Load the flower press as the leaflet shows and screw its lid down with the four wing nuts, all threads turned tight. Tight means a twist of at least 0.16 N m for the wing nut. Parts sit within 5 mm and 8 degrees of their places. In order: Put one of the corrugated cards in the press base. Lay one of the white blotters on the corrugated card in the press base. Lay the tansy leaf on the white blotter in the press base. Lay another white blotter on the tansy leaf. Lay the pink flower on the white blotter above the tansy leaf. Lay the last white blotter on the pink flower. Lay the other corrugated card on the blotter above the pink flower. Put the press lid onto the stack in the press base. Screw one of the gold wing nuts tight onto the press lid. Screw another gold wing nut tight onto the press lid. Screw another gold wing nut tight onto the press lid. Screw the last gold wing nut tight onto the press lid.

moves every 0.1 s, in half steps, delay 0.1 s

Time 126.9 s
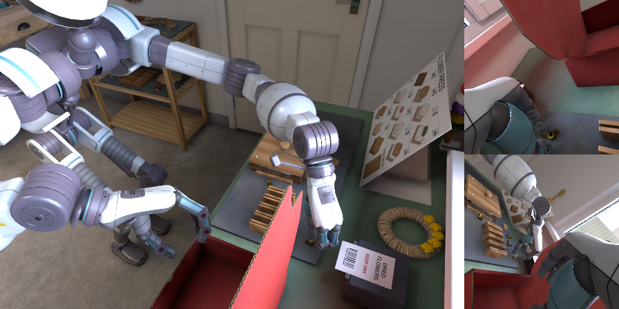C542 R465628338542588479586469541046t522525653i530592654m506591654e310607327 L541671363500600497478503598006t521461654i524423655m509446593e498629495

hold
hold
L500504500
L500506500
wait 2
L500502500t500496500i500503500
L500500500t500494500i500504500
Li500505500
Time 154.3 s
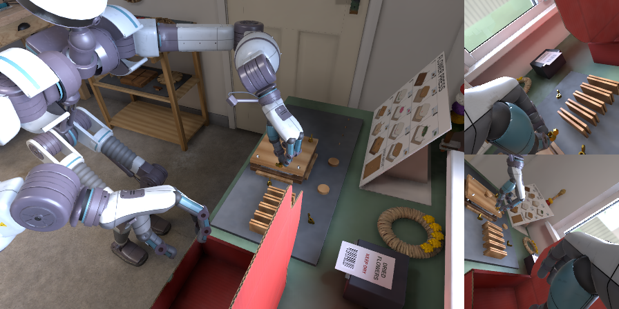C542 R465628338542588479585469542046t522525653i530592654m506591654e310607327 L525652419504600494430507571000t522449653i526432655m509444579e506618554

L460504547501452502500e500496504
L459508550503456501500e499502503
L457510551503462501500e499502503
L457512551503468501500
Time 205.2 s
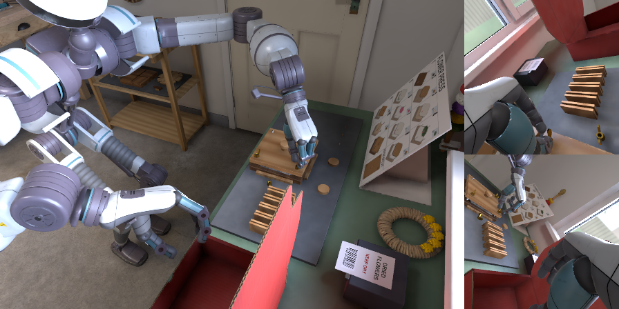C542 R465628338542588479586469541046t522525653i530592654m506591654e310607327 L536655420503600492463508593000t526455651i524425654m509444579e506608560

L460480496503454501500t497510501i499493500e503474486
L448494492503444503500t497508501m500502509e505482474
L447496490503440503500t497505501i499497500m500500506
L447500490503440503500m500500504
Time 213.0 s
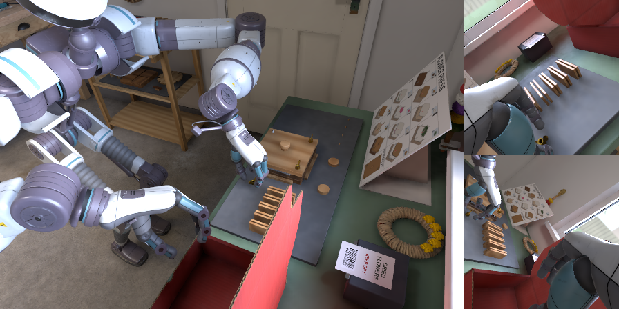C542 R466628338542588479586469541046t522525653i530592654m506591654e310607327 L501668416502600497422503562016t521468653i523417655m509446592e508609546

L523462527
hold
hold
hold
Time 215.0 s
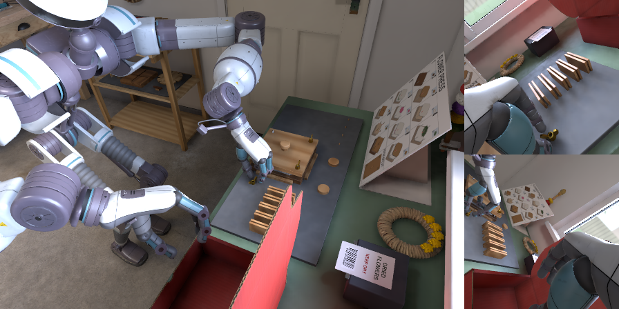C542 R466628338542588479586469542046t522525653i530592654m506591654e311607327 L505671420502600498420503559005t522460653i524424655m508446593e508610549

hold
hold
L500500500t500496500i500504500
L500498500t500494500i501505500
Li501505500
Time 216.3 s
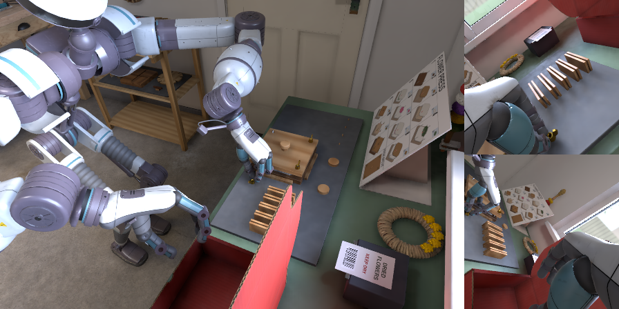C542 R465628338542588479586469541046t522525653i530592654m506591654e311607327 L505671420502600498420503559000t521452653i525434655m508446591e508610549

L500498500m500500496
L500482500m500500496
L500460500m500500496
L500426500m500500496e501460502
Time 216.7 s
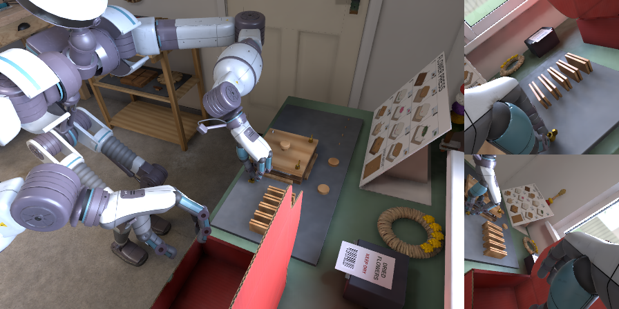C542 R466628338542588479586469541046t522525653i530592654m506591654e311607327 L505669420502600498420503559000t521451652i525434655m508446586e508610549

L503406507e500448511
L515410539500492500500m501500496e495452538
L529436577500484500500e489466573
L543468606499478498500m500499497e483484594
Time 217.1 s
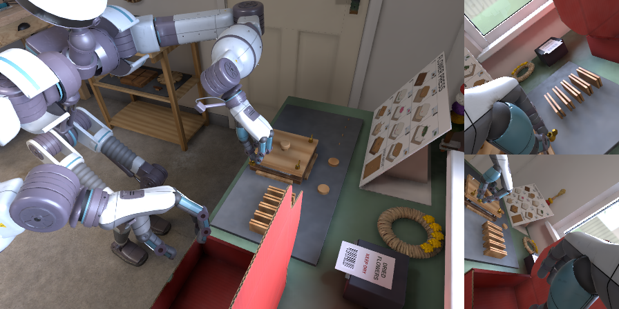C542 R465628337542588479585469541046t522525653i530592654m506591654e310607327 L506652424503600498418503557000t521451652i525434655m509446582e507601552

L547488617499476498500e477498603
L547500621499476498500e471502608
L548500619499476498500m500499499e466500605
L544504614499476498500e463506600
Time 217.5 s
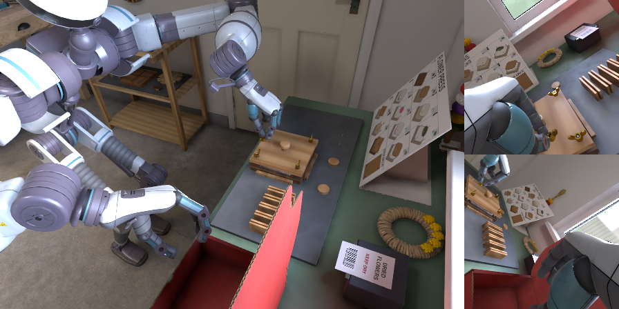C542 R466628338542588479585469542046t522525653i530592654m506591654e310607327 L516649448504600497410505543000t521451652i525434655m509445580e503600573

L539512603500478500500e465512586
L527522571500484500500e474510559
L517528538
L504524511
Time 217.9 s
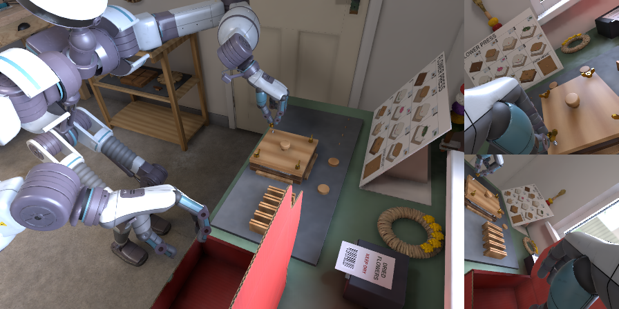C542 R466627338542588479585469542046t522525653i530592654m506591654e310607327 L523652466505600496405506530000t521451652i525434655m509445579e496601591

hold
L499502498502498499500
hold
hold
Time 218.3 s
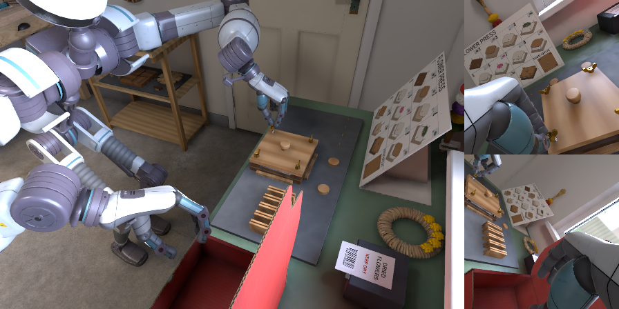C542 R465628338542588479586469541046t522525653i530592654m506591654e310607327 L523655467505600498405506529000t521451652i525434655m509445579e495602592

hold
L501502497499504498500
L503504497499508498500
L503508497
L502508499
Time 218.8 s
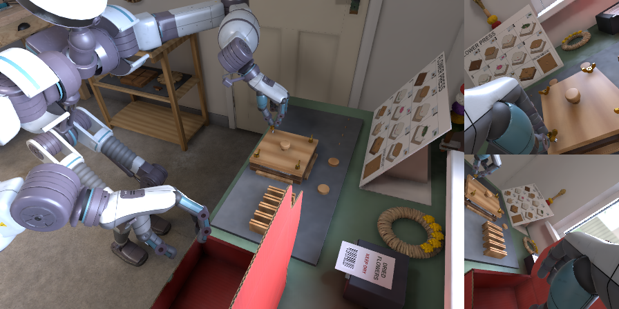C542 R465628338542588479586469541046t522525653i530592654m506591654e310607327 L523655466506600497405507532000t521451652i525434655m509445579e495603592

L500510500
L500508500t503485495
L500508500
L500508500498502501500
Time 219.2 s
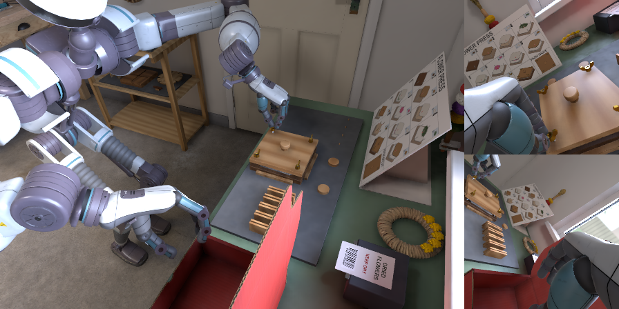C542 R465628338542588479586469541046t522525653i530592654m506591654e310607327 L523657466506600497406507533000t521451652i525434655m509445579e495604592

L500506500498516501500
L502504499500530500500
L503504497500538500500
L503502497500540500500
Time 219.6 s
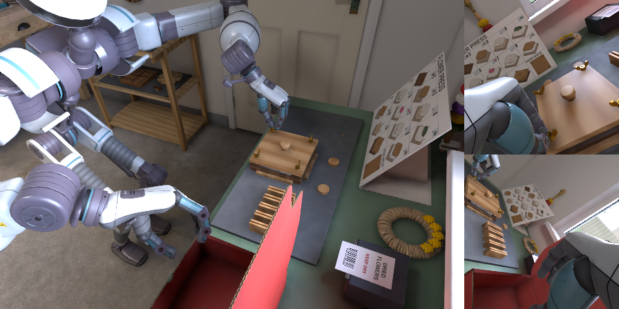C542 R465628338542588479585469542046t522525653i530592654m506591654e310607327 L524657466506600496409507542000t521451652i525433655m509445579e494604595

L505498496498540501500e484494525
L504498494498538501500
L502498495498526501500
hold
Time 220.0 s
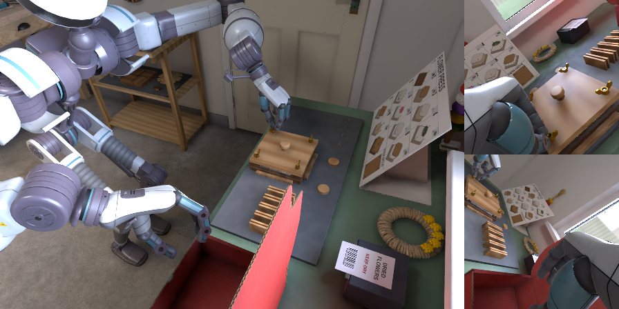C542 R465628338542588479586469542046t522525653i530592654m506591654e310607327 L524658465505600495424507565000t521451653i525434655m509445579e491604600

hold
hold
L499498498t502492498i501507498
L497496499t501500500i500500501
L489496500504498505500t500501500i500499500
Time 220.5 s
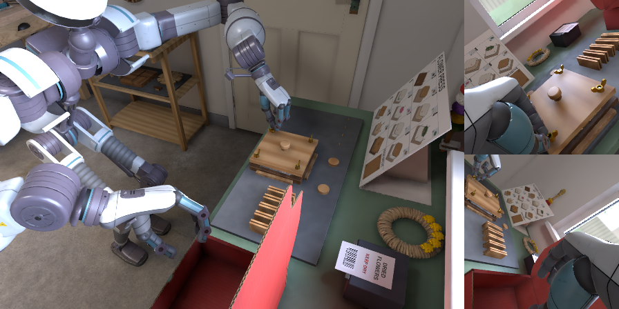C542 R465628338542588479586469541046t522525653i530592654m506591654e310607327 L524658465504600495427507569000t521451653i525434655m509445579e490604601

L479496502510498509500
L469498497509500507500t500501500i500501499
L460500492t500502500i501503498
L458502492503498501500t500505500i500501498m500500501
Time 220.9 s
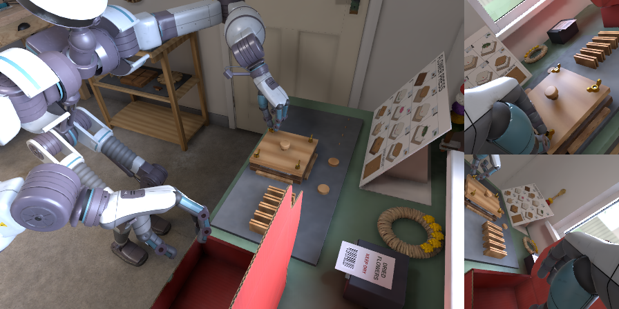C542 R466628337542588479586469541046t522525653i530592654m506591654e310607327 L521657465501600499427502568000t521452653i524426656m509445579e491603599

L463506499t500509500i500496497m500501506
L468504506501496502500t501512500i500493497m500501505
L475502512501494502500t501513501i499488498m500501509e496494506
L482500520t500513500i498486498
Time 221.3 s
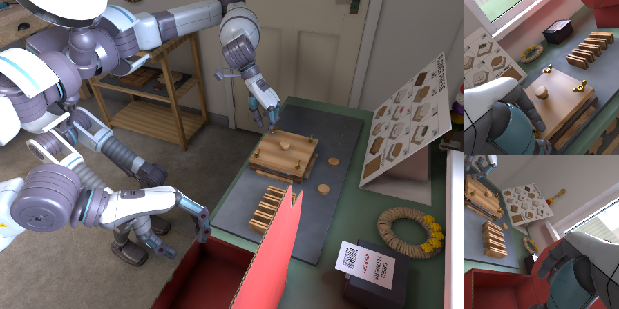C542 R466628337542588479586469541046t522525653i530592654m506591654e310607327 L514657464500600499426501567007t521460653i524421654m509446584e492603598

L490500523500496500500t500509500i498488499m500500507
L500500528500496500500t500505500i498492500m500500504
L509500529500494500500m500500503
L518500525500494500500i499498501
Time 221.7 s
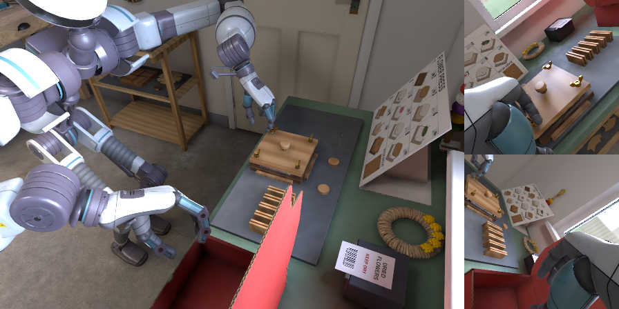C542 R465628337542588479585469541046t522525653i530592654m506591654e310607327 L511657468500600499424501565026t521473653i522407652m509446591e490603602

L523500521500494500500i499500501
L530502516i498502501
L533502513502494499500i497502501
L534504504502492499500i497501501
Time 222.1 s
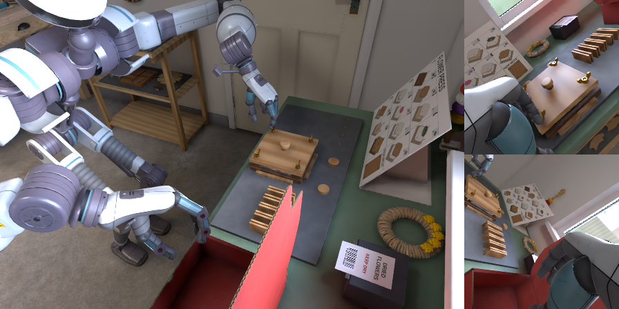C542 R465628337542588479586469541046t522525653i530592654m506591654e310607327 L514657472500600499423501564026t521473653i523408654m509446593e488603605

L529504493500492500500
L523504481500494500500
L513502473500494500500e518492469
L501500470
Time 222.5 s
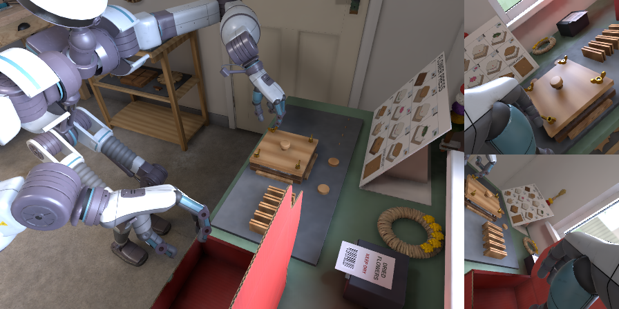C542 R466628338542588479586469542046t522525653i530592654m506591654e311607327 L520657472500600499420501560025t521473653i522411655m509446593e489603603

L495498470500496500500
L485500472500496500500
L480500476500496500500i499500500
L473500480500496500500
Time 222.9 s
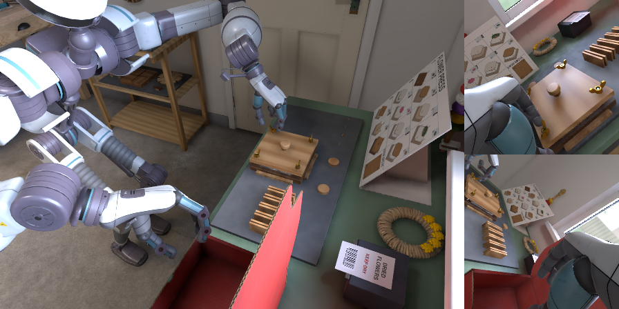C542 R466628338542588479586469541046t522525653i530592654m506591654e310607327 L519657466500600499418500557026t521473653i522409655m509446593e492602597

L472500487500496500500i499502500
L470500499500496500500i499503500
L472500506i499504500
L478500515502496499500
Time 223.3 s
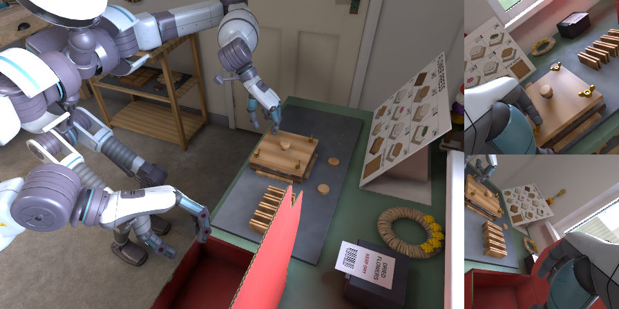C542 R466628337542588479586469541046t522525653i530592654m506591654e310607327 L514657463500600499416501555027t521473653i521407655m509446593e494603594

L484500519500496500500i500506499
L493500526500496500500i500507499
L503500529501496502500i500507498
L511500528501496502500e487494522
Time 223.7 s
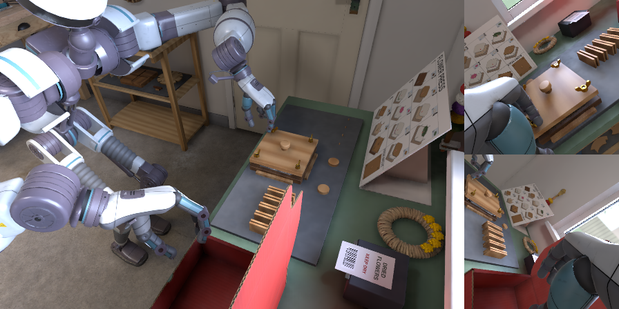C542 R465628337542588479586469541046t522525653i530592654m506591654e310607327 L511657467501600499415501553026t521473653i522409655m509446593e492603597

L518500525500494500500e488492520
L525500520
L528500513500494500500i499499500
L529502504i498497501
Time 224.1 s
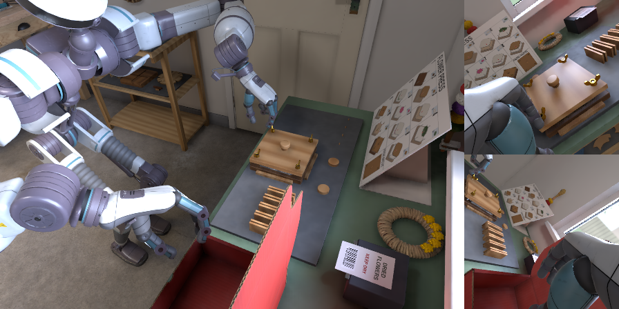C542 R465628338542588479585469541046t522525653i530592654m506591654e311607327 L513657471500600499414501550022t521473653i523416654m509446593e490602601

L528502494502494499500i498496501
L524502484i498495501
L517502476500496500500i498494501
L509502473500496500500i498493501
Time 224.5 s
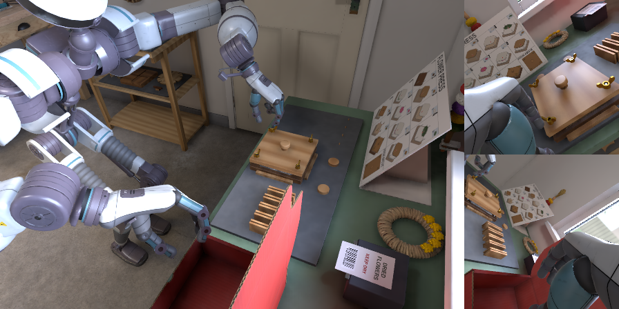C542 R465628338542588479586469542046t522525653i530592654m506591654e311607327 L518657471500600500412501548022t521473653i523415654m509446593e491602600

L500502472500496500500
L497500480i498495500
L498500490500498500500
Li499499500
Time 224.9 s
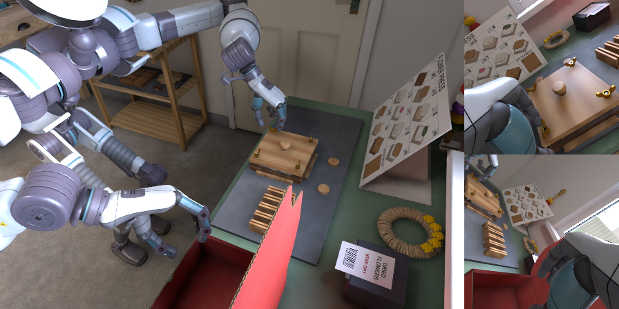C542 R466628338542588479586469541046t522525653i530592654m506591654e311607327 L519657466500600500411500545025t521473653i522409655m509446593e494603595

hold
Li499502499
L493500494
L488500485i499503499
L479500480500500500500i499504500
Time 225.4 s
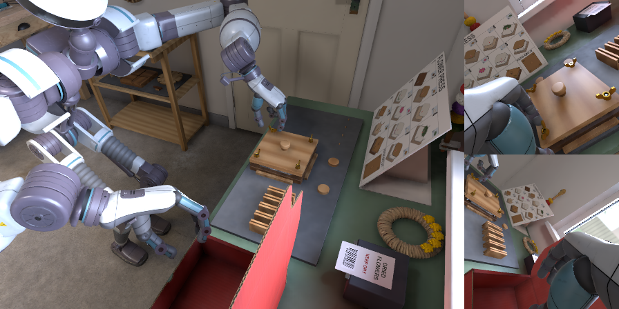C542 R466628338542588479586469542046t522525653i530592654m506591654e311607327 L519657466500600500411500545026t521473653i522407655m509446593e494603594

L474498482500498500500e509492479
L470498488i499504500
L471500498500498500500i500505499
L474502510
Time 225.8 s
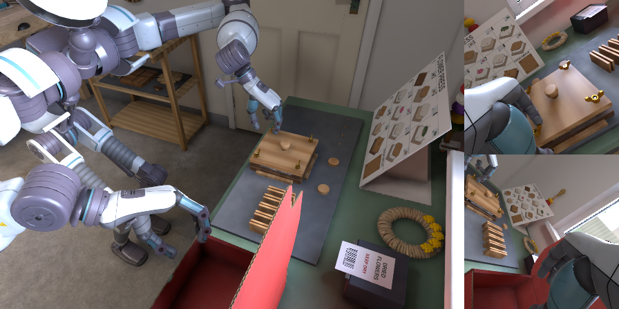C542 R466628338542588479586469541046t522525653i530592654m506591654e310607327 L515657462500600499410500544026t521473653i522408655m509446593e496602590

L479500517500498500500i500506499
L487500522
L496500527500498500500
L505500530i500504499
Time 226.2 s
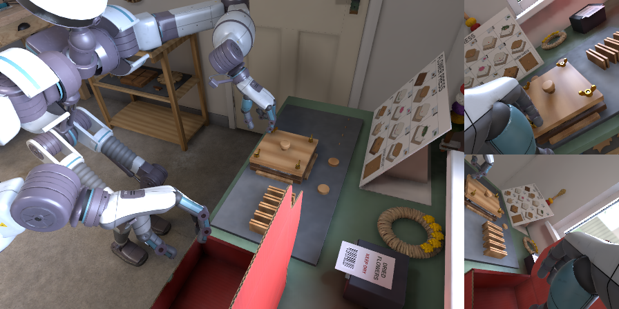C542 R465628338542588479586469541046t522525653i530592654m506591654e310607327 L511657465500600499410501543025t521473653i522410655m509446593e495603592

L513500529500498500500
L520500524501496502500
L527500520i499499500
L530502510500496500500
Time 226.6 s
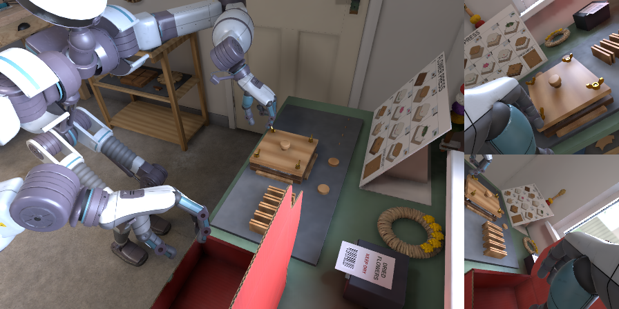C542 R465628338542588479585469541046t522525653i530592654m506591654e310607327 L512657470500600499409500542022t521473653i523415654m509446593e492603598

L530502499i498496501e501494497
L526502490i498495501
L523502481500498500500i498494501
L514502475500498500500i498494501
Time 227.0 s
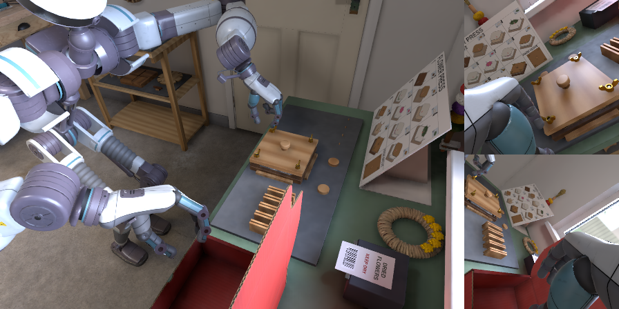C542 R465627338542588479585469542046t522525653i530592654m506591654e310607327 L517657471500600499408500540022t521473653i523415654m509446593e492602598

L506500470500498500500i498493501
L495500470500498500500
L486500469500498500500
L479500474500498500500
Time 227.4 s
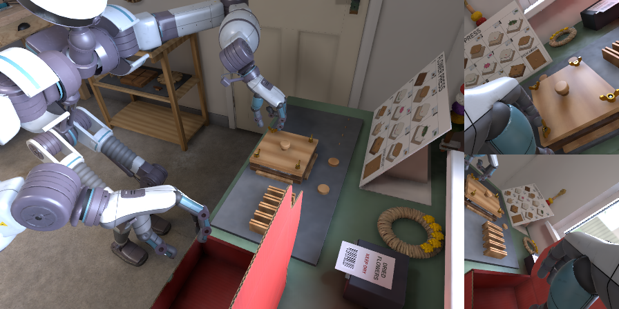C542 R466628338542588479586469541046t522525653i530592654m506591654e310607327 L519658466500600499408500539026t521473653i522409655m509446593e495603592

L473500480500498500500
L470500490i499503500e506492489
L470500501500498500500
L476500509i500506499
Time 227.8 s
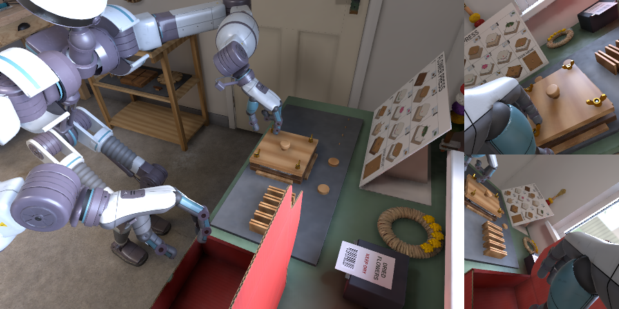C542 R466628338542588479586469541046t522525653i530592654m506591654e310607327 L515658462500600499407500537027t521473653i521405655m509446593e497603588

L479500517500498500500i500507499
L487500522i500508499
L494500528500498500500i500507499
L503500531i500507499
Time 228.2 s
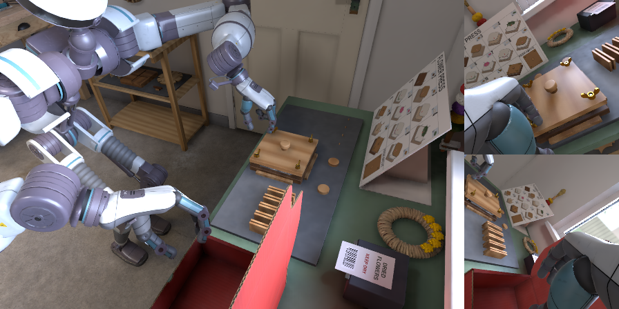C542 R465628337542588479586469541046t522525653i530592654m506591654e310607327 L510658464500600499407501536026t521473653i522408655m509446593e496602590

L513500529501496502500i500505499
L523500526
L527502520i499499500
L530502510502498499500i499497500
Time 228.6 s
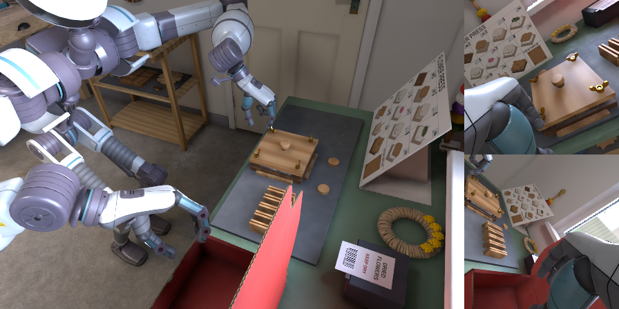C542 R465628338542588479585469541046t522525653i530592654m506591654e310607327 L512657470500600499406500535022t521473653i523416654m509446593e494603595

L530502501502496499500i498495500e502494499
L526502490i498494500
L521500481500496500500i498493501
L513502473i498493501
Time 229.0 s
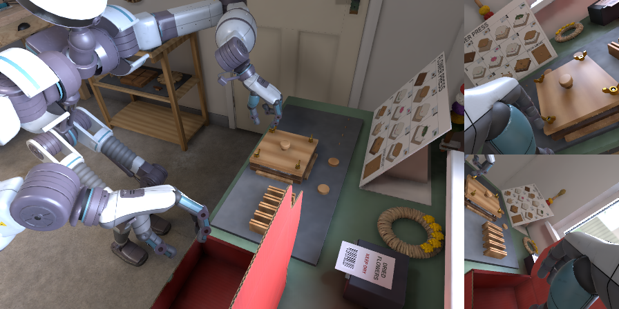C542 R465627338542588479585469542046t522525653i530592654m506591654e310607327 L517658471500600500406500533022t521473653i523416654m509446593e494602595

L506500470i498493501
L501500474499498498500
hold
L498500494
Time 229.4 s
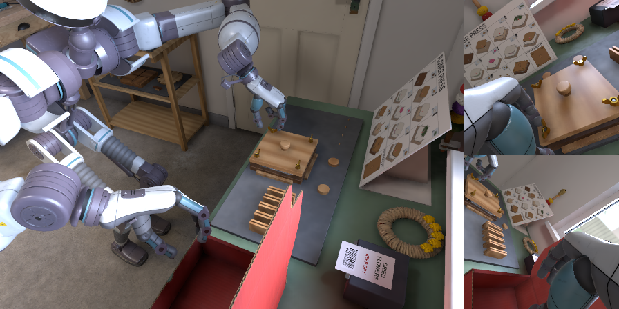C542 R466628338542588479586469541046t522525653i530592654m506591654e311607327 L519658466500600500405500531026t521473653i522408655m509446593e496603590

Li499501500
Li499502500
L499500498500502500500t500498500i499500500
L499502498500508500500t500494500i500501500
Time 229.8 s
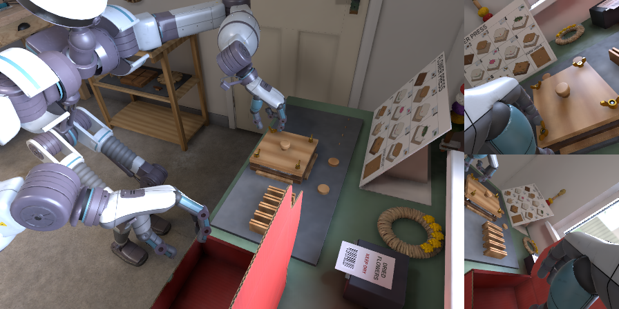C542 R465628338542588479586469542046t522525653i530592654m506591654e310607327 L519658465501600499405501531027t521473653i521407655m509446593e497603589

L502502499499516498500t500491500
L504504500499520496500t500489500
L504502500497520497500t500489500
L504502499497520497500t500501499i500504499
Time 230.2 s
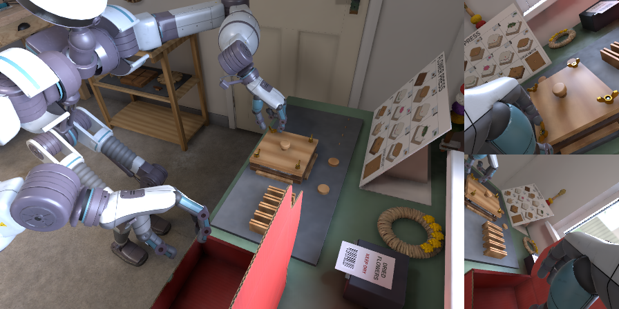C542 R465628338542588479586469542046t522525653i530592654m506591654e310607327 L519658465502600499409502541017t521463653i521407655m509446593e495603592

L504502499497520497500t500500499i501509499m500500498e489496521
L504502499499520496500t501495497i502514497m500501496
L504500499499520496500t501489497i502517497
L504500499497520497500i502515497m500500496
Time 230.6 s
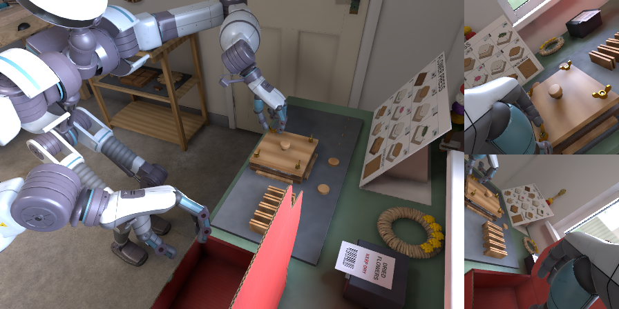C542 R466628338542588479586469541046t522525653i530592654m506591654e311607327 L521659464504600497415505553010t522460652i522412654m509446590e494603595

L503500501497520497500t501492498i502512498m500500496
L502500499497520497500t500494498i501509498m500500496
L504500499497522499500t500496499i501505499m500500496
L504500499497524499500t500497500i501505499m500500496
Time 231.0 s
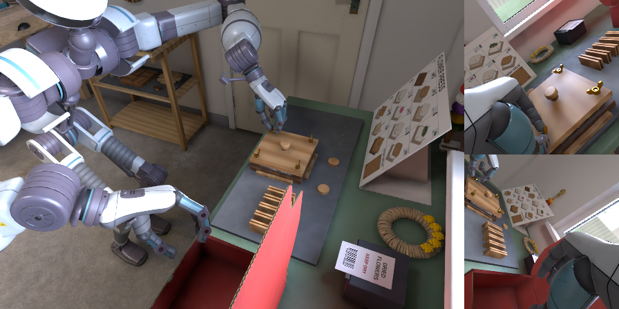C542 R465628338542588479586469542046t522525653i530592654m506591654e310607327 L521659464506600495424508564000t523451649i524424652m509447585e492604599

L503500501498528501500t499502502i499499501m500500496
L503500501498532501500t499504502i499496502m500499497
L502500499498532501500t498503501i499497501m500498500
L503502501500530500500t499500500i500501500m500499502e492494514
